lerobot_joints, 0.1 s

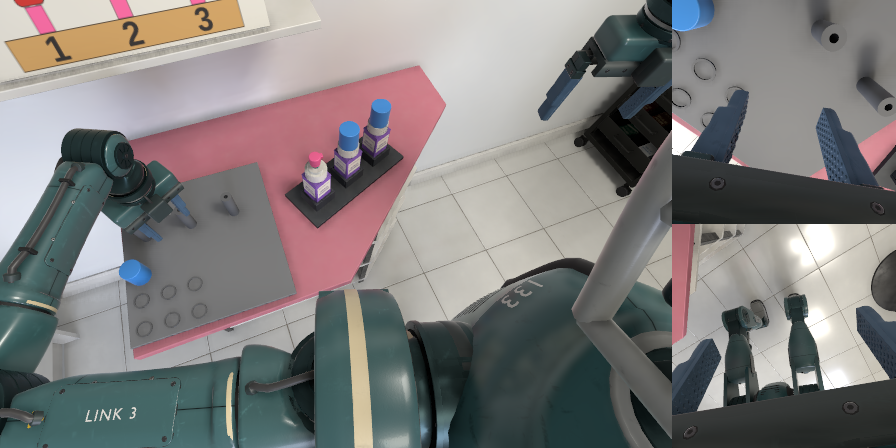R joints 129 38 -100 104 -57 97 -115, 392 -140 357, 0 0 -100, 0 -100 0, 110. L joints 73 97 -76 102 91 -85 56, 339 531 146, 2 1 -100, 77 -64 1, 56. Torso joints 367. Base. Camera 54 235 705, 44 -2 -90, -4 -100 1
{"right_j1.pos": 128.5, "right_j2.pos": 37.6, "right_j3.pos": -99.8, "right_j4.pos": 103.8, "right_j5.pos": -57.3, "right_j6.pos": 96.6, "right_j7.pos": -114.6, "right_grip.pos": 100, "left_j1.pos": 72.8, "left_j2.pos": 96.8, "left_j3.pos": -76.0, "left_j4.pos": 102.3, "left_j5.pos": 90.6, "left_j6.pos": -85.4, "left_j7.pos": 56.0, "left_grip.pos": 51, "t1.pos": 366.7, "forward.pos": 0.0, "left.pos": 0.0, "turn_left.pos": 0.0}

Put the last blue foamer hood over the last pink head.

{"right_j1.pos": 128.5, "right_j2.pos": 37.6, "right_j3.pos": -99.9, "right_j4.pos": 103.8, "right_j5.pos": -57.4, "right_j6.pos": 96.6, "right_j7.pos": -114.6, "right_grip.pos": 100, "left_j1.pos": 74.4, "left_j2.pos": 100.7, "left_j3.pos": -81.8, "left_j4.pos": 96.7, "left_j5.pos": 91.7, "left_j6.pos": -81.6, "left_j7.pos": 46.4, "left_grip.pos": 51, "t1.pos": 367.3, "forward.pos": -0.1, "left.pos": 0.1, "turn_left.pos": 0.0}
